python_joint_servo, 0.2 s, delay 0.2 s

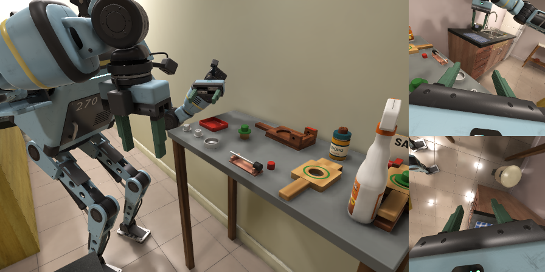R joints 135 42 -82 71 -87 106 118, 619 -332 166, 0 0 -100, 100 2 0, 63. L joints 64 3 4 110 79 -95 138, 530 87 130, 17 -97 -19, -99 -17 -1, 73. Torso joints 274. Base. Camera 900 -632 366, -41 81 -42, 90 44 -4
right.servo_j([2.364, 0.733, -1.438, 1.233, -1.524, 1.849, 2.067])
right.gripper.move(0.063)
left.servo_j([1.110, 0.045, 0.074, 1.923, 1.385, -1.651, 2.412])
left.gripper.move(0.073)
torso.move(0.274)
base.move(0.000, 0.000, 0.000)

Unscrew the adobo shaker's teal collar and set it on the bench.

right.servo_j([2.363, 0.733, -1.438, 1.231, -1.524, 1.849, 2.065])
left.servo_j([1.111, 0.045, 0.073, 1.923, 1.384, -1.651, 2.412])
base.move(0.022, -0.044, 0.127)
